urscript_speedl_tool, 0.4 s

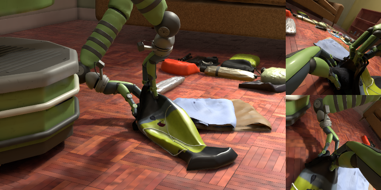R 54 436 1474, 15 99 -7, -40 12 91, 0, tips 14 45 146, 24 55 145, 6 56 146. L 7 506 1523, 58 52 -62, -73 0 -68, 32, tips 12 -10 146, 24 -56 145, 6 -57 146. Camera 552, 1 29 96, 100 -3 0

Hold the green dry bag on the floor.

speedl(in_tool([0.002, 0.002, 0.006, 0.00, 0.00, 0.00]), a=5) # right
rq_move(255) # right
set_thumb([0.000, 0.000, 0.000]) # right
set_index([0.000, 0.000, 0.000]) # right
set_middle([0.000, 0.000, 0.000]) # right
speedl(in_tool([0.012, 0.009, 0.056, -0.01, 0.07, 0.00]), a=5) # left
rq_move(219) # left
set_thumb([0.000, 0.000, 0.000]) # left
set_index([0.000, 0.000, 0.000]) # left
set_middle([0.000, 0.000, 0.000]) # left
